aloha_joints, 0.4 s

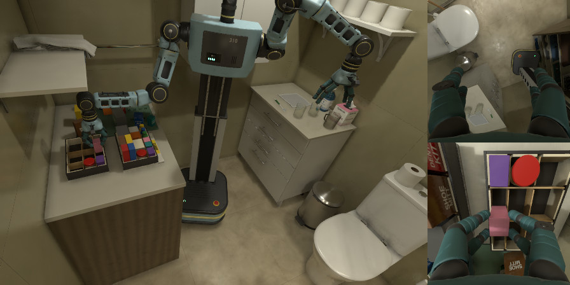R joints 21 6 62 81 -15 -96 1, 329 -557 102, 1 1 -100, 45 -89 -1, 28, tips 19 -21 131, 19 23 131, -19 23 131, -19 -22 131. L joints 147 -14 119 115 -141 -65 16, 326 465 459, 0 0 -100, 0 -100 0, 112, tips 19 66 131, 19 -66 131, -19 -66 131, -19 66 131. Torso joints 919. Base. Camera 1163 -89 863, -77 8 -64, 0 99 13
[2.564, -0.236, 2.069, 2.002, -2.458, -1.137, 0.272, 1.00, 0.019, 0.066, 0.131, 0.019, -0.066, 0.131, -0.019, -0.066, 0.131, -0.019, 0.066, 0.131, 0.364, 0.108, 1.082, 1.407, -0.261, -1.676, 0.013, 0.25, 0.019, -0.021, 0.131, 0.019, 0.023, 0.131, -0.019, 0.023, 0.131, -0.019, -0.022, 0.131, 0.919, 0.000, 0.000, 0.000]

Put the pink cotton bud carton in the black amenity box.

[2.564, -0.236, 2.070, 2.002, -2.458, -1.137, 0.272, 1.00, 0.019, 0.066, 0.131, 0.019, -0.066, 0.131, -0.019, -0.066, 0.131, -0.019, 0.066, 0.131, 0.352, 0.119, 1.095, 1.308, -0.250, -1.581, 0.025, 0.12, 0.019, -0.016, 0.130, 0.019, 0.015, 0.129, -0.019, 0.014, 0.129, -0.019, -0.016, 0.129, 0.919, 0.000, 0.000, 0.000]
